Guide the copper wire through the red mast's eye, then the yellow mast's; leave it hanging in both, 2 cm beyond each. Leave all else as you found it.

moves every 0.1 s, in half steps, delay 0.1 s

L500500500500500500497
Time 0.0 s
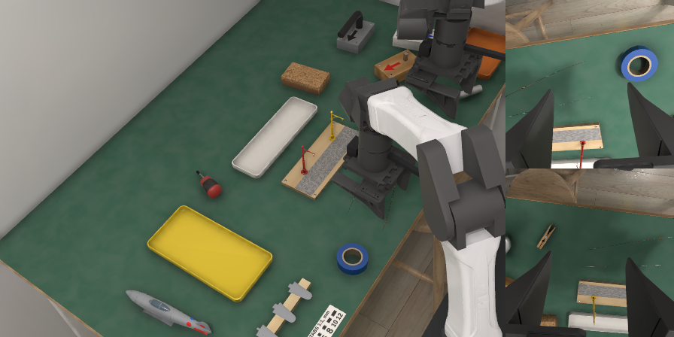C549 R575714465500600499442499419075 L536731421501600501440501420075

R492504509503492505500 L498508506502510501500
R479510524510480513500 L493520515502526504491
R466518540514466520500 L492532522502542504500
R460524550519454524500 L488542527500554506491
R456524555521448525500 L491548529500560506500
R454522555522446527500 L490546531503562505494
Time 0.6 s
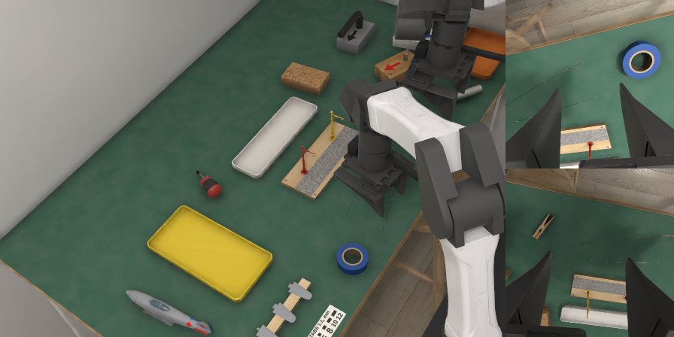C549 R572716469494600502452499412075 L536735423501600500429500430059

R452518557521446528500 L489540532503562505500
R454516555521446528500 L487540531503560505494
R456514552520446530500 L488542529502560504500
R456512546518446528500 L488544527500560506494
R455512544517446530500 L489546525500560506500
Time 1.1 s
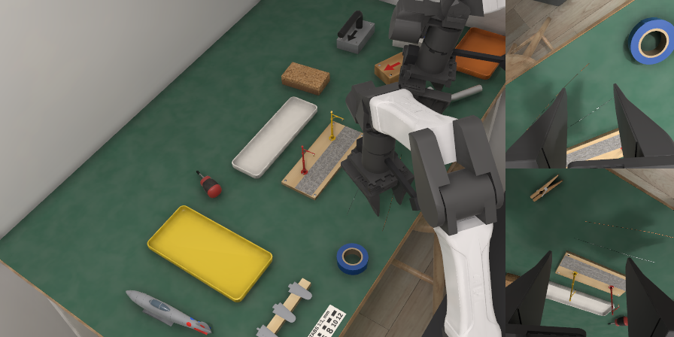C549 R566721476481598507479503402075 L535742426500600500411500455041

R452510541517446530500 L492546525500560506494
R452512541517446530500 L493546523499560504500
R450510541518446528500 L496550520497558503494
R450510541518446528500 L497554516496558502500
R448508543518446528500 L497554516496558502494
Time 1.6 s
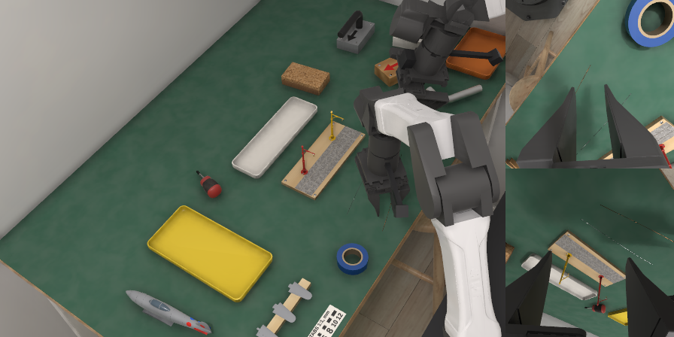C549 R561725482468595508503510401075 L535748427499600499402499482029

R452508541517446530500 L497552516497558503500
R454508539518446528500 L496550515497558503494
R456516536516446527500 L496548515497556503500
R460528535515446523500 L497548510495552503500
R464532533513450522500 L499542504495540503500
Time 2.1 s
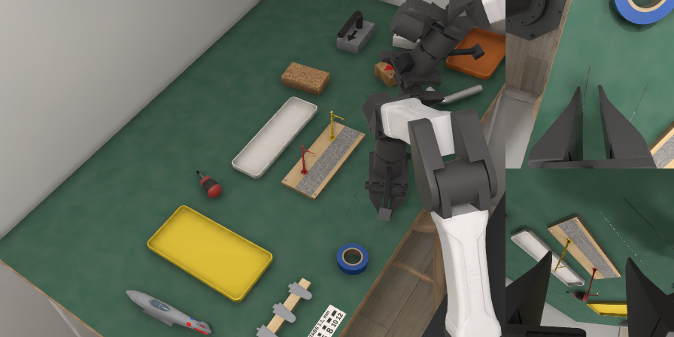C549 R554730489455589505531520407075 L535755431498600499401498515017

R470528530511454517500 L501530498494526500500
R479522524 L504520495494514500500
R489514519506478508500 L502514494494508500497
R498512512503490503500
R503512505
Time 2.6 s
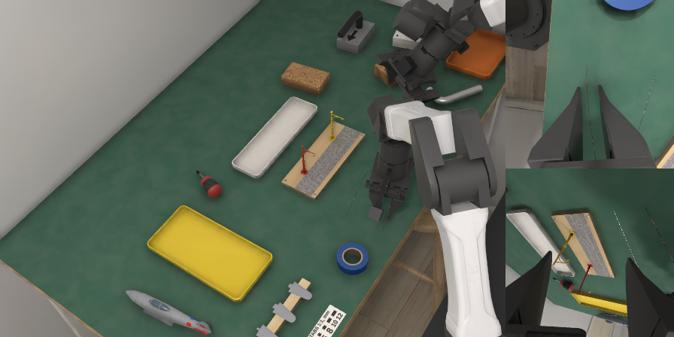C549 R551733494448585501546529416075 L535757432498600498404498527014

hold
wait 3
L507536501499500502500
L510554506502500501500
L510568506
L510572501
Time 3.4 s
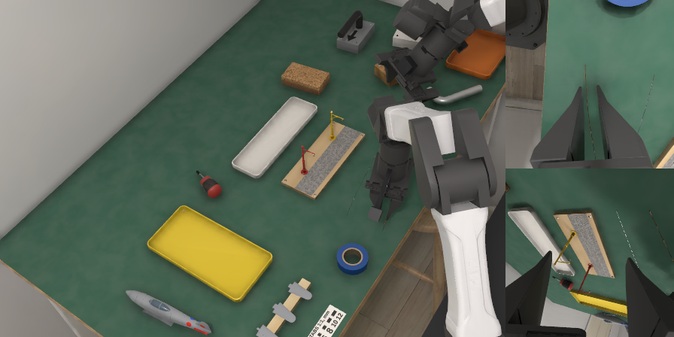C549 R551733495448585501546529416075 L535760433497600500404498527014

L507562495497500500500
L502550494497500500500
L502538491496500499500
L502538488496500499496
hold
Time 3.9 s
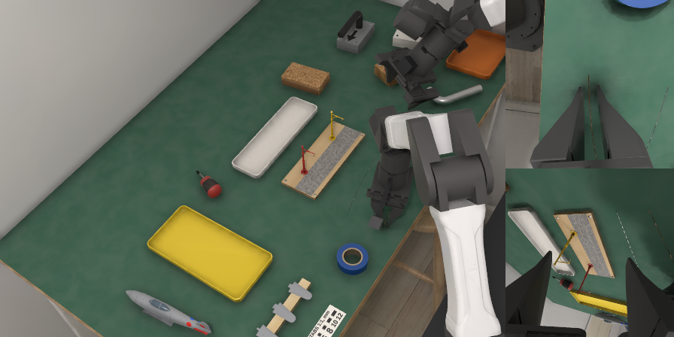C549 R551733495448585501546529416075 L536765432498600499404499527011

L501538490494500500497
hold
L498538490496500502497
hold
hold
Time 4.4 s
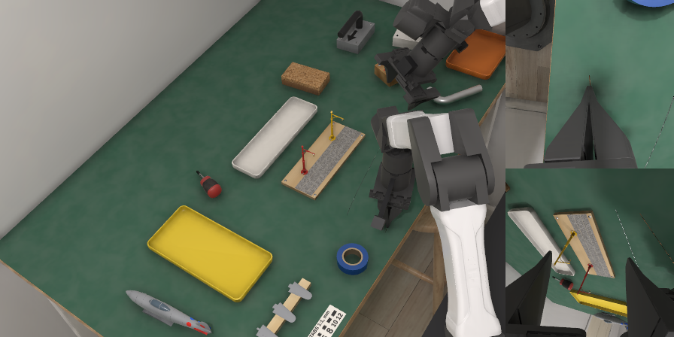C549 R551733495448585501546529416075 L537765432500600498404500527000

hold
L489492491497502503500
L488450490499502502500
L483430489
L481418492
L478424505504500501500
L479442516
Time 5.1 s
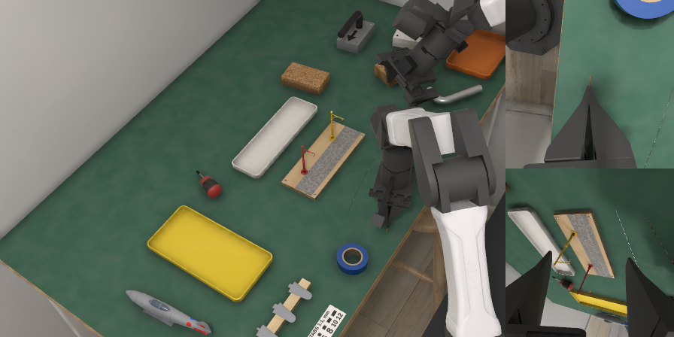C549 R551733495448585501546529416075 L536759430500600496404501527000

L484464513507500501500
L489476507504500501500
hold
hold
L463482503506510505500
L430484499509520508500
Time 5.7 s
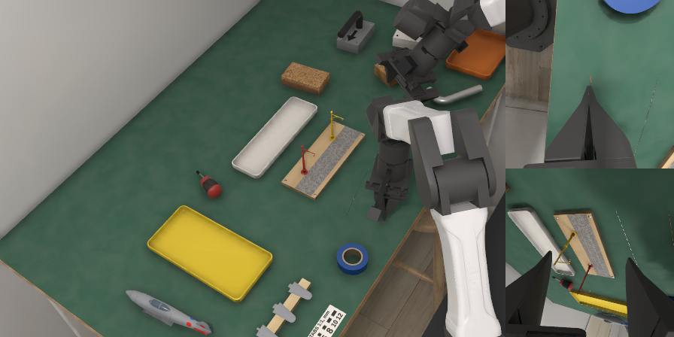C549 R551733495448585501546529416075 L535757430500600496404501527000

L392480495511528509500
L360472492514534512500
L346460496517538511500
L344452502518540513500
L352466498516542509500
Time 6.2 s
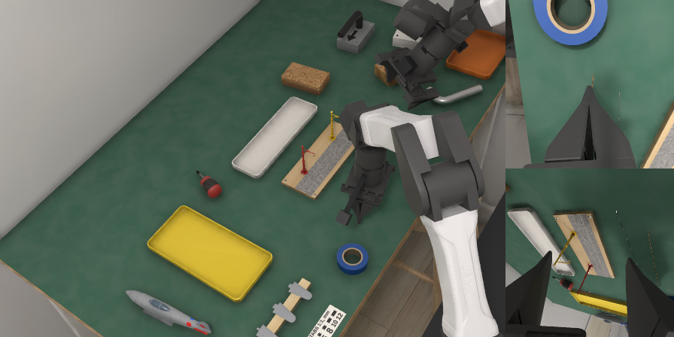C549 R551733495448585501546529416075 L517755428498600501408498538000

L359482493513540506500
L361486488510540503500
L362484483509538502500
L364484482510538501500
L366488481508538499500
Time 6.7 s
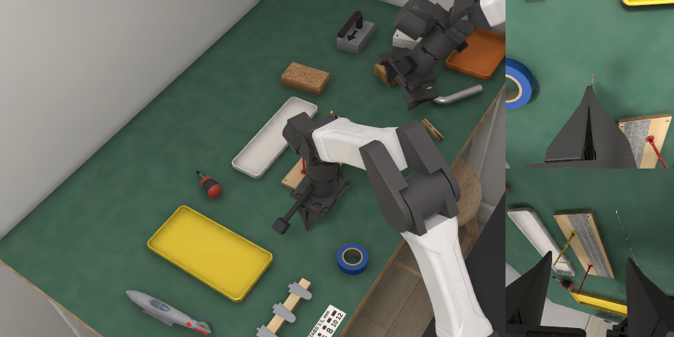C549 R551733495448585501546529416075 L491752424495600507415492553000

L373496479505538497500
L381504480504536495500
L389504485502532494500
L401504493
L427500506498512496500
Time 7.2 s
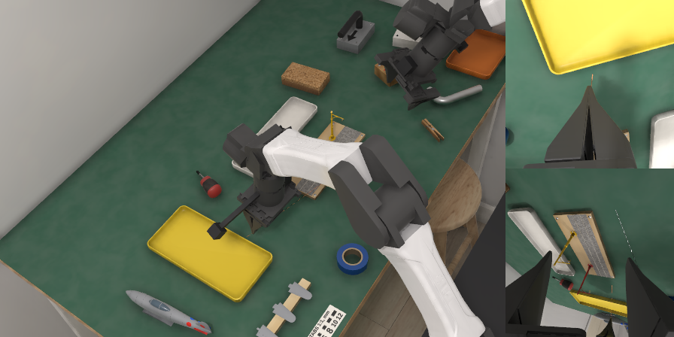C549 R551733495448585501546529416075 L466748421494599513424487564000

L456502518494500498500
L487510525494492498500
L508520525494490498500
L519520521496492499500
L524520518497496497500
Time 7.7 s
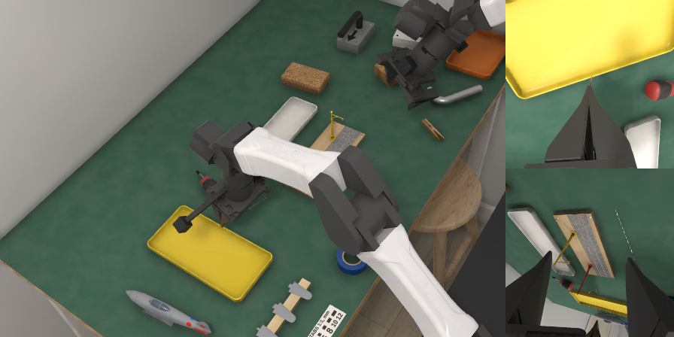C549 R551733495448585501546529416075 L456746425491598515425484564000

L515512513
hold
hold
hold
hold
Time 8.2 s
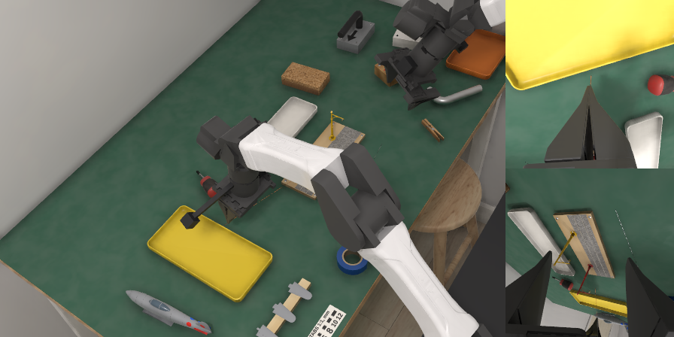C549 R551733495448585501546529416075 L459747427492599515424484563000

hold
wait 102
R486504501496494515500
R472504502490492531500
R462520502484490544500
R457532501477488552500 L502510501
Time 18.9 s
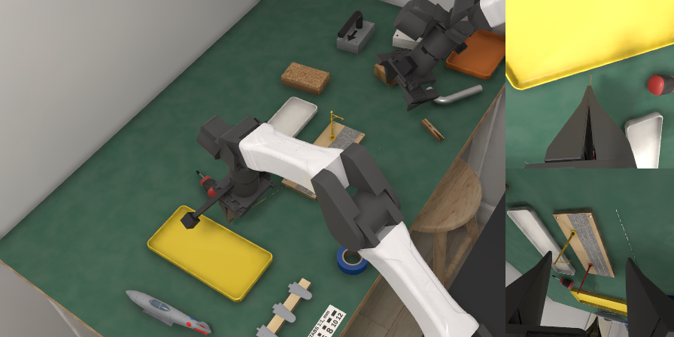C549 R551735495445583498545529416075 L459747427492599515424484563000

R456532499476488556500
R457528498478488557500
R467524499481490547500
R479526498484494534500
R491522498489496519500
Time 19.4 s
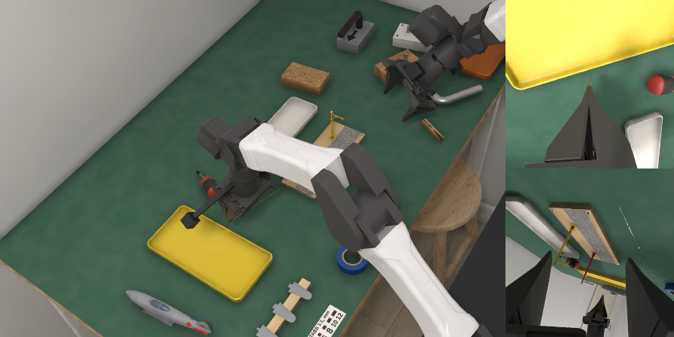C549 R549744496427567487541528413075 L459747427492599515424484563000

R498518499491500511500
R503512500493500505500
hold
hold
hold
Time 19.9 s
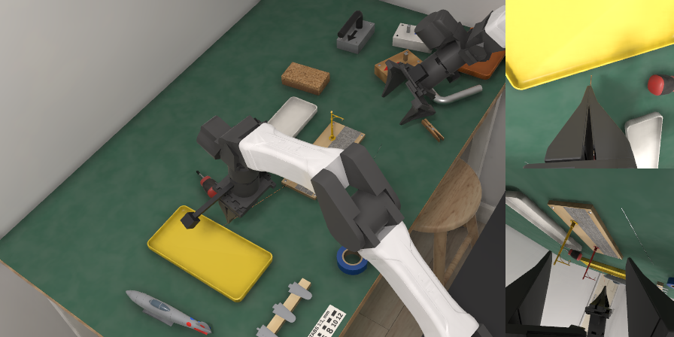C549 R548745496423562485540528413075 L459747427492599515424484563000

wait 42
L502502501505496494500
L500496503512492489500
L503494505519490484500
L508494506521488481500
L503494503521488481500
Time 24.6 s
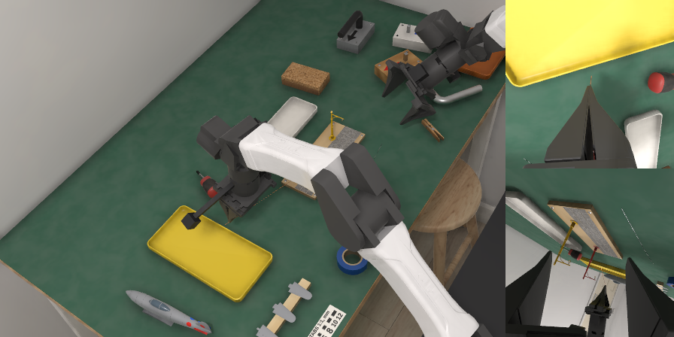C549 R548745496423562485540528413075 L459747428495598518422485561000

L502492501519488484500
L499492502513492490500
L499490502505496497500
hold
hold
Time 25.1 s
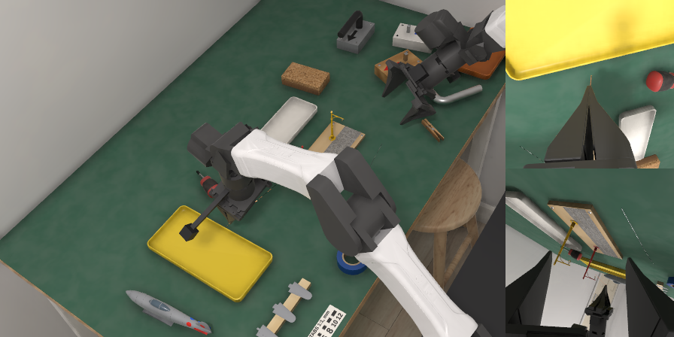C549 R548745496423562485540528413075 L459747427500597524419486557000

hold
L497490500
hold
hold
hold
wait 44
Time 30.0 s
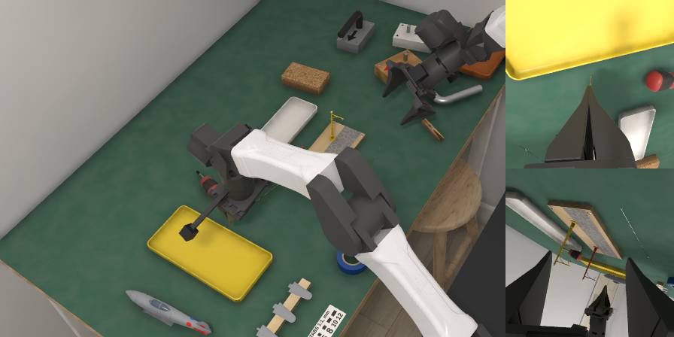C549 R548745496423563485540528413075 L459747427500597524419486557000

hold
hold
hold
L509490511505500497500
L520490520507498495500
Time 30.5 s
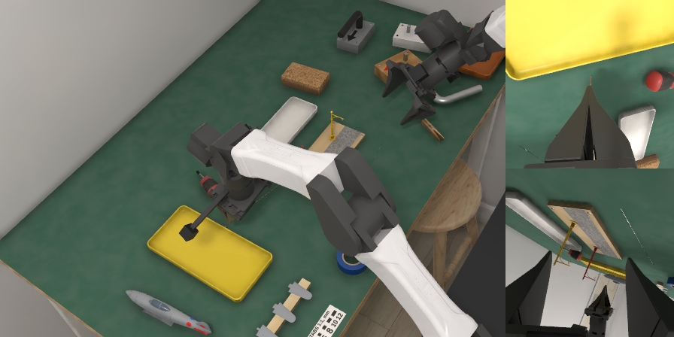C549 R548745496423563485540528413075 L459747427500597524419486557000

L526490525509498492500
L526490525511496491500
L526490525511498491500
L525490523509498492500
L516490516
